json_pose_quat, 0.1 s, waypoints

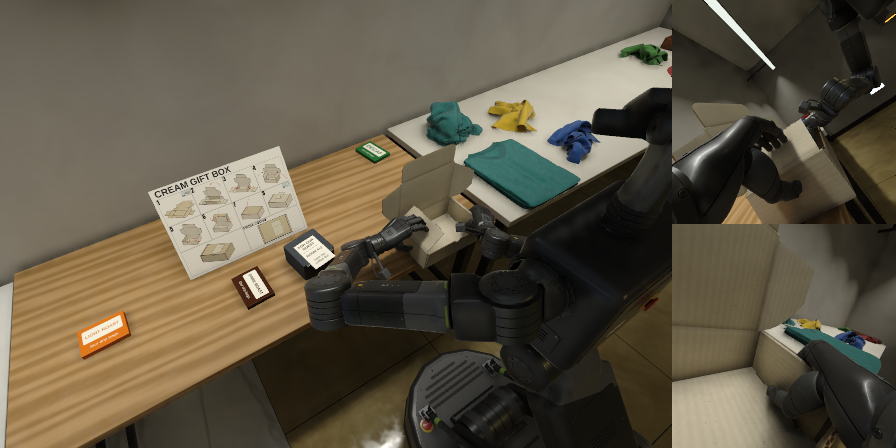R 427 -192 20, 58 -13 -80, 51 -71 48, 2, tips 25 31 123, 20 52 126, 4 43 123, -13 48 122, -27 49 109. L 409 47 92, -2 -76 -65, 1 65 -76, 60, tips 15 -9 124, 21 -85 125, 4 -83 125, -12 -85 122, -28 -88 109. Base. Camera -121 620 943, 61 -34 -72, -52 -85 -4
{"right": {"position": [0.427, -0.192, 0.020], "rotation": [0.171, 0.888, 0.337, 0.264], "gripper": 0.002, "thumb": [0.025, 0.031, 0.123], "index": [0.020, 0.052, 0.126], "middle": [0.004, 0.043, 0.123], "ring": [-0.013, 0.048, 0.122], "little": [-0.027, 0.049, 0.109]}, "left": {"position": [0.409, 0.047, 0.092], "rotation": [0.005, -0.009, -0.908, 0.420], "gripper": 0.060, "thumb": [0.015, -0.009, 0.124], "index": [0.021, -0.085, 0.125], "middle": [0.004, -0.083, 0.125], "ring": [-0.012, -0.085, 0.122], "little": [-0.028, -0.088, 0.109]}, "base": [0.000, 0.000, 0.000]}

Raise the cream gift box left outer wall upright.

{"right": {"position": [0.427, -0.192, 0.009], "rotation": [0.174, 0.890, 0.331, 0.261], "gripper": 0.000, "thumb": [0.016, 0.035, 0.122], "index": [0.020, 0.042, 0.123], "ring": [-0.013, 0.047, 0.122]}, "left": {"position": [0.409, 0.025, 0.076], "rotation": [0.007, -0.011, -0.989, 0.149], "gripper": 0.062, "middle": [0.004, -0.087, 0.125], "ring": [-0.012, -0.086, 0.122], "little": [-0.027, -0.088, 0.109]}, "base": [0.000, -0.001, -0.001]}
